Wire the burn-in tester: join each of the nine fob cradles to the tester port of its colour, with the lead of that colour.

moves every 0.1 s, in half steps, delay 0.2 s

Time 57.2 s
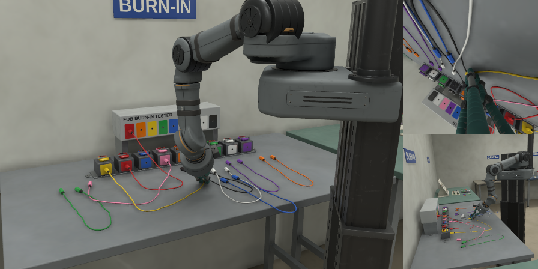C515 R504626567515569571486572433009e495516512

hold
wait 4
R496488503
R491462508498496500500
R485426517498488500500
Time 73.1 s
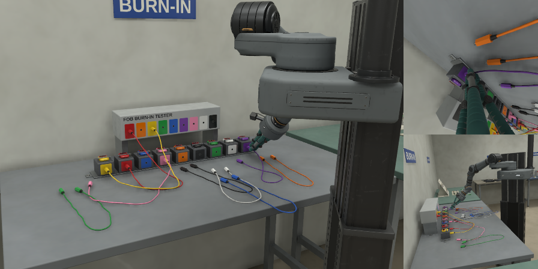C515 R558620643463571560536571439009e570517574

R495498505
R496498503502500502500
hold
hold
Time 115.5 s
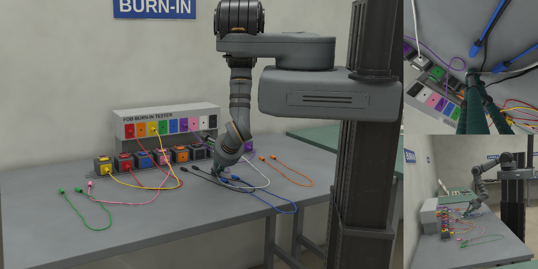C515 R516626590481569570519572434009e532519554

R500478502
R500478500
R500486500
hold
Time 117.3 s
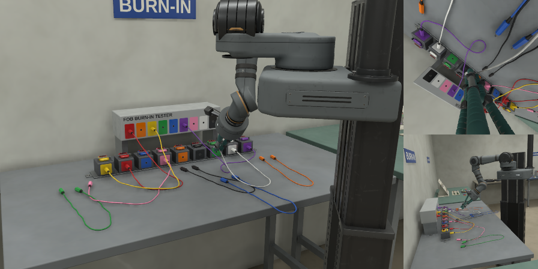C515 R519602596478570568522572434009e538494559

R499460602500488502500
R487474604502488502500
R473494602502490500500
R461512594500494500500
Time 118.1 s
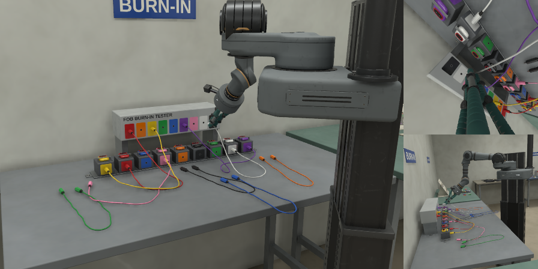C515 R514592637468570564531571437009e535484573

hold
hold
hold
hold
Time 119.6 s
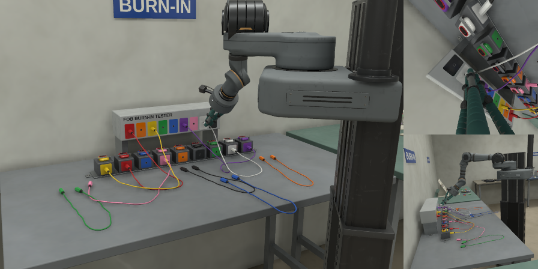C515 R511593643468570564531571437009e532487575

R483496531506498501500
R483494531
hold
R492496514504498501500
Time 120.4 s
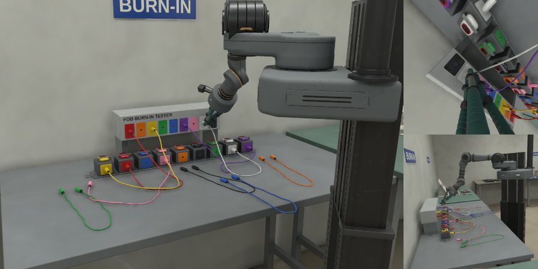C515 R510593645468570564532571438009e531487576

hold
hold
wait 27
R500500498500500500519
R502498498
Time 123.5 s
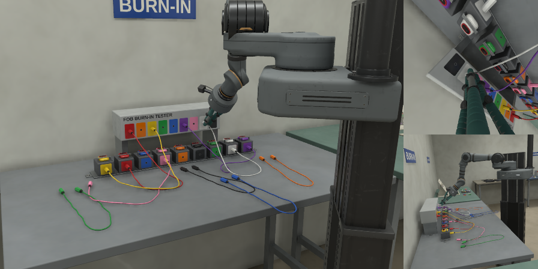C515 R510593645468570564532572438009e531487576

hold
R503496495
R509488480
R518480462
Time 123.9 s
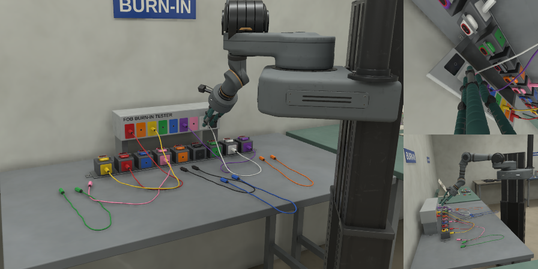C515 R510593644468570564532572438027e532487576

R530474438
R541472420500498500500
R545476407500496500500
R546486403500494502500
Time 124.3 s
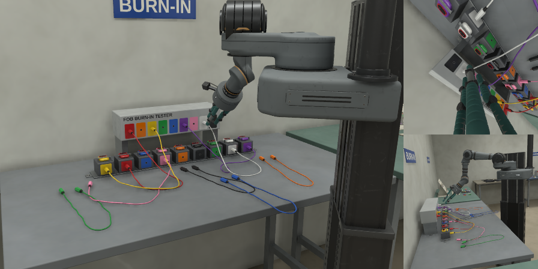C515 R515588634468570565532572438028e535481572

R544500401498494502500
R540514400498494500500
R533526399498492500500
R527534398500492500500
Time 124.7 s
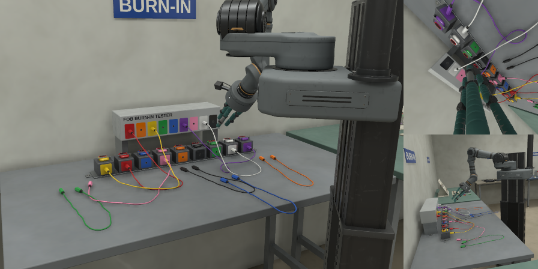C515 R524586613466569563534572439028e547476566

R525538398500492500500e583552463
R523542399498492500500e585558453
R522544401498494502500e592560444
R522544403498494502500
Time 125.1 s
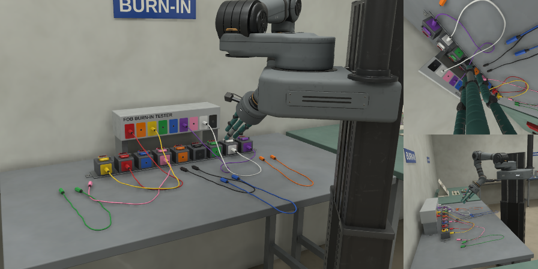C515 R530593591463569562537572441028e563484559

R520548403498494500500
R519554408498494500500
R513566425498494500500e567578405
R509574446e542576426
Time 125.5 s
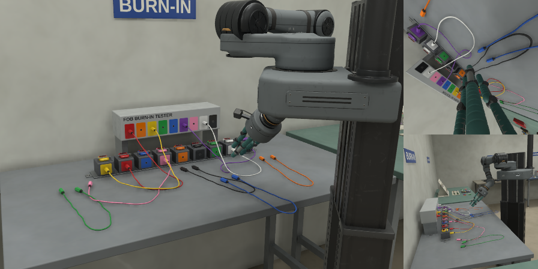C515 R534602573460569560539572443028e583498544

R503568473e514560463
R501554492
R498530498
R500510500498498498500
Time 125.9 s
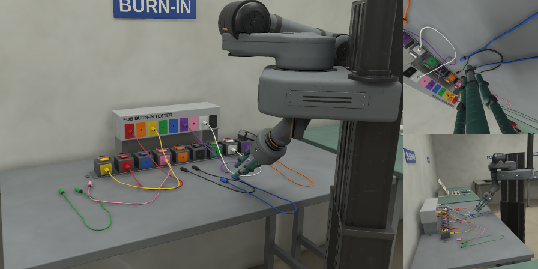C515 R536616561458568560540573444028e593514527

hold
hold
R487504504500496500496
R473508509500492500492
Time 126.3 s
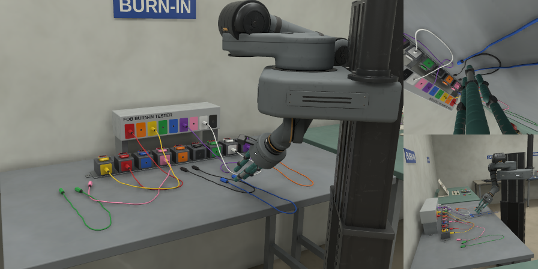C515 R536619561458569558541572444028e592517528

R466512514498492500500
R464516516498494498494
R470518517
R478518514502498500500
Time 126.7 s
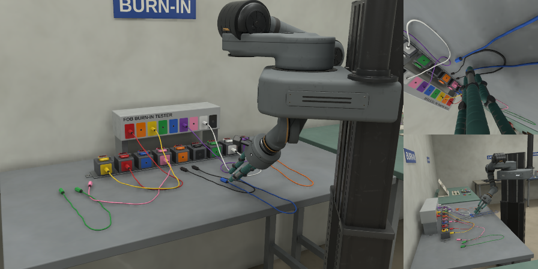C515 R530621563455570556543572445019e589518534

R490514510
R497512505
R498510502
R498508500500500500483
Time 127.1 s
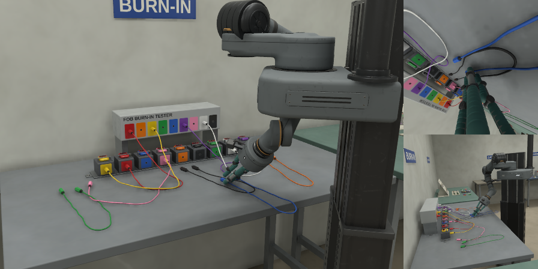C515 R526625566455570555544572446017e583522541

R498510500
R500512500
hold
hold
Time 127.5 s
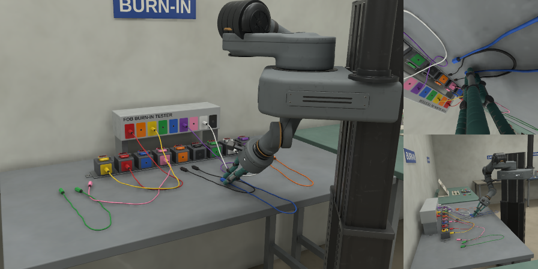C515 R526626566454569556544572446010e583523541

hold
hold
hold
hold
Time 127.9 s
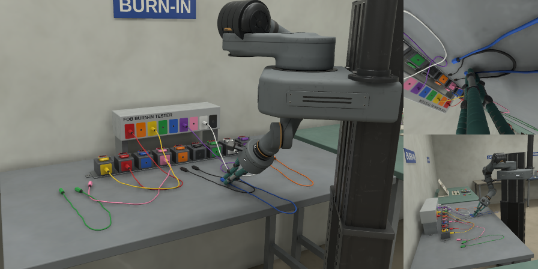C515 R526626566454569556544572447008e583523541

R500508502498502498500
hold
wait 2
R498488500
R494466499
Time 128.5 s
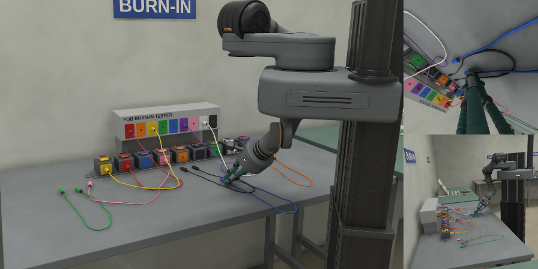C515 R526626566454569556544572446008e583523541

R485436496
R477420496500502502500
R458428501502504502500
R436450507502504502500e416470557
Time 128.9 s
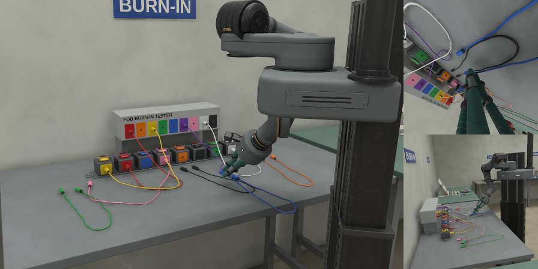C515 R525619566455570555544571445008e582517543

R415472511502504500500
R402488511502504500500
R396494512502504500500
R395494514502506502500
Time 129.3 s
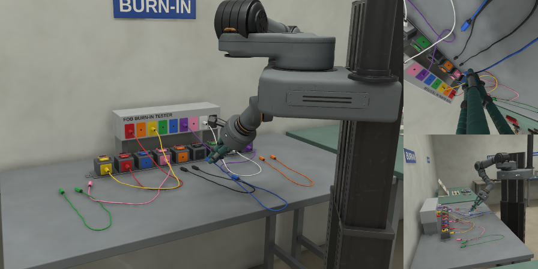C515 R510607567457571556543571444008e564509555

R395492512502506500500
R395492514502506500500
R395494516502506500500
R398498520502506502500
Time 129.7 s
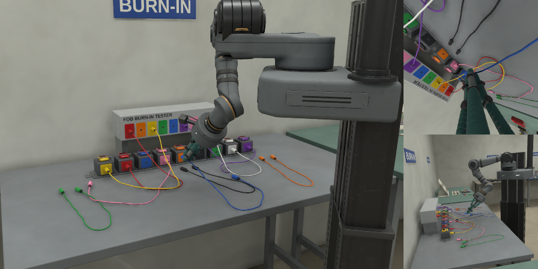C515 R490606570458570558541571443008e520504557

R405512528
R417530539500504500500
R437550549
R456560552500502500500
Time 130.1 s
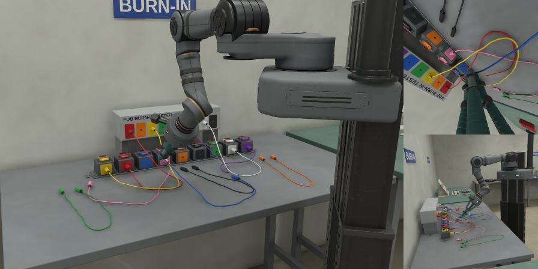C515 R469606574460569560538572442008e491498544

R475552545
R487536531
R494518515
hold
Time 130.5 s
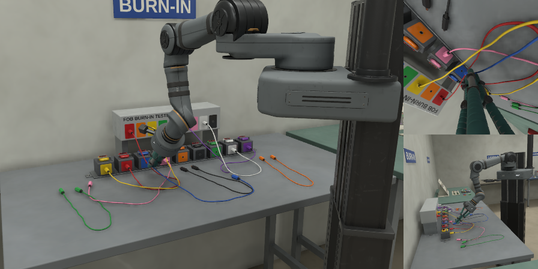C515 R458618585461569561537572442008e484507542

R502502502
hold
hold
R500500500
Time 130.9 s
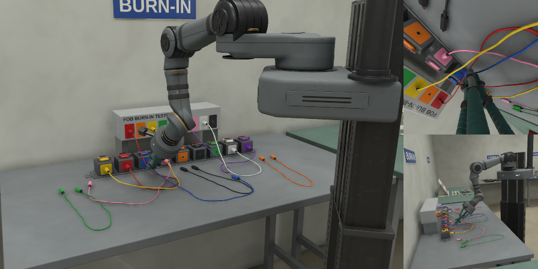C515 R458619586461569561538572442008e485510543

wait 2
R497500507498502500500
R494500513498504500500
R493500515
R493500515
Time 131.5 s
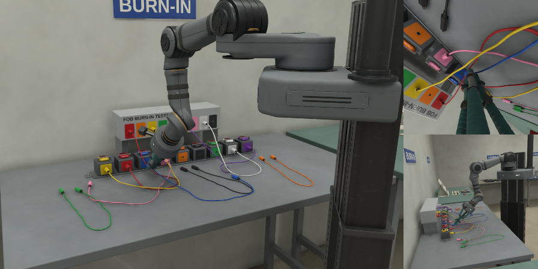C515 R457620587461570561537572441008e485510543

R492498514
R493498515502500500500
R493498517
R490496524504500501500
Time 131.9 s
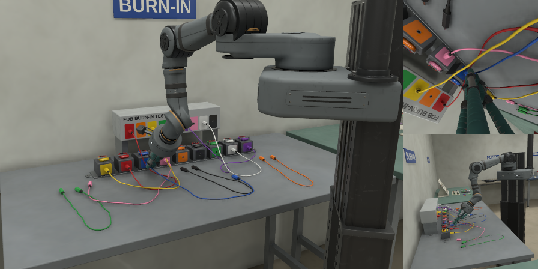C515 R456620590462570560537571440008e484509544

R487496531505500503500
R486492535
R484490535507500505500
R485490533
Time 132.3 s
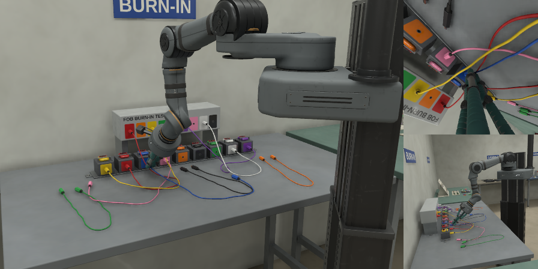C515 R456620591463571560537571440008e484509544

R489494520507500503500
R498500500502500500500
R500502498
hold
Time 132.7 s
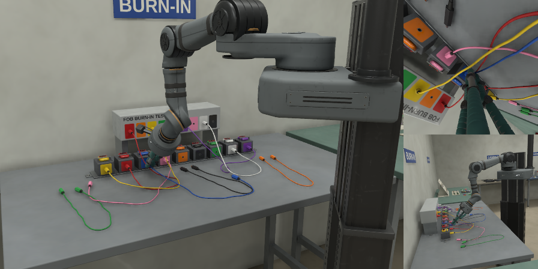C515 R455619592462570560537571440008e484509545

hold
hold
hold
R500500498
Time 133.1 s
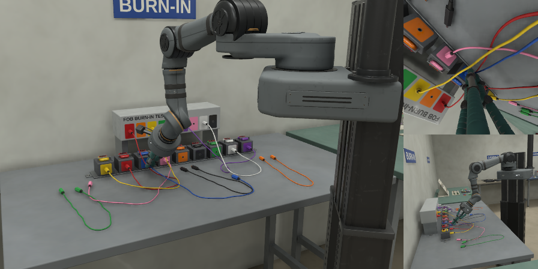C515 R455620592462570561537572441008e484510544

hold
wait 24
R500500498498500500520
hold
R502496498
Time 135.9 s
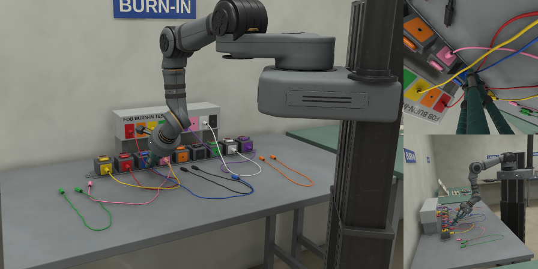C515 R455620592462570561537572441009e484510544

R503494495
R510484486
R518472477
R530456462500496500500
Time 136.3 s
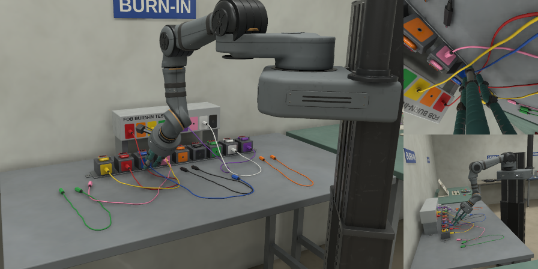C515 R455619591462570561537571440028e484509544

R543448452502490500500
R555454456502486500500
R564468471500486500500
R577482497498482500500
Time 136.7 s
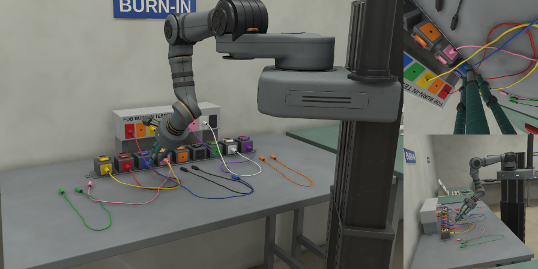C515 R461611583461570560539571442028e487501544

R589492519500478502500
R596498536500476502500
R595502543500476502500e664510592
R593504545500476502500
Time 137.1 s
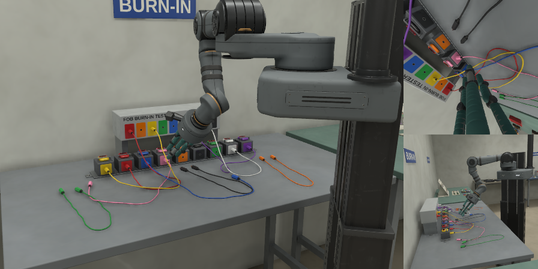C515 R480606582452570553547572448028e508498557

R591506545498476502500
R591512547498476500500
R589520546500478500500
R569538537500484500500
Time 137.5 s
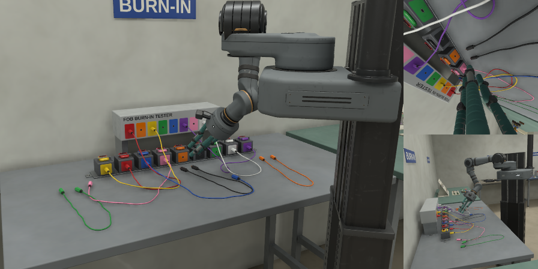C515 R499607591443569544554572457028e541499573

R547550528500488500500
R521552517
R506542509
R498522502500500498500
